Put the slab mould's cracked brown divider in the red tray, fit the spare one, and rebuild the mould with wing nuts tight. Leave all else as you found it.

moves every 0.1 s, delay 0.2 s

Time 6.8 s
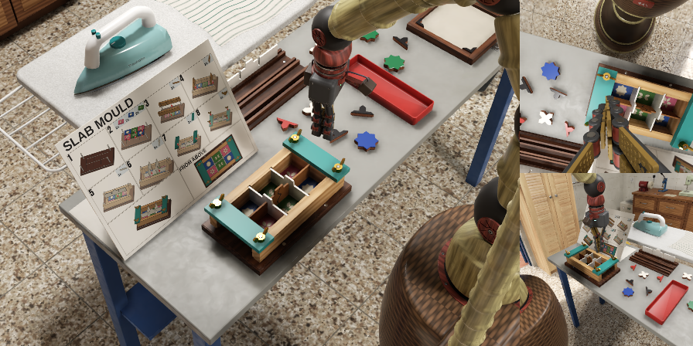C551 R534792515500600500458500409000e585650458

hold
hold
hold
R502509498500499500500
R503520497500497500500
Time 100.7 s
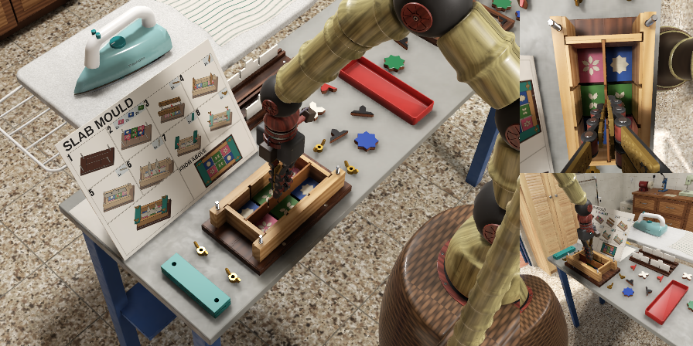C551 R511818498500600500574500432003e562664463

R501474500
R502473500
R502472500
R502471500
R504471503500501500500
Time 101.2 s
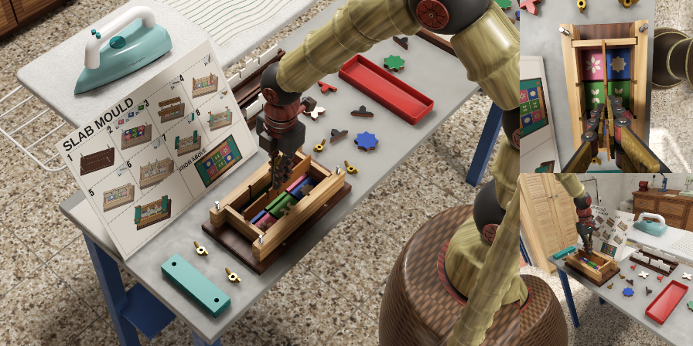C551 R511809498500600500574500432002e567659460

R507473509500504500500
R517482521499511500500
R527491534499517500500
R535497545500522500500
R539499551501525499500
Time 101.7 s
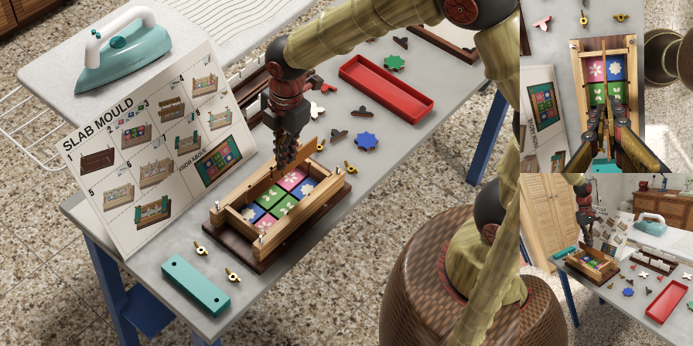C551 R514796502500600500568500427002e575654457

R541500553501527499500
R542500552501527499500
R542500552501527499500
R542499553501527499500
R542500553501527499500
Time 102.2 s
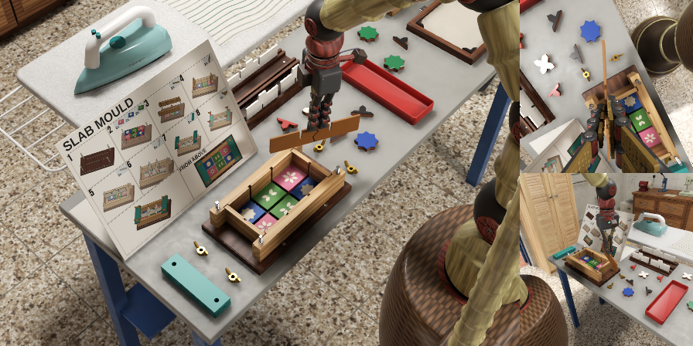C551 R533796528499600499530499405002e581655467

R541500552501526499500
R541500552501526499500
R541499553501527499500
R541500552501527499500
R541500552501527499500
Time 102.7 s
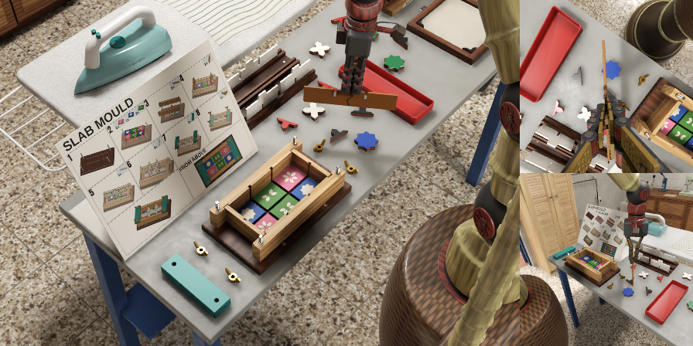C551 R554796555499600499483499402002e586660482

R539500550501526499500
R536503546501524499500
R528511535501519499500
R519520524501513500500
R510526512501507500500
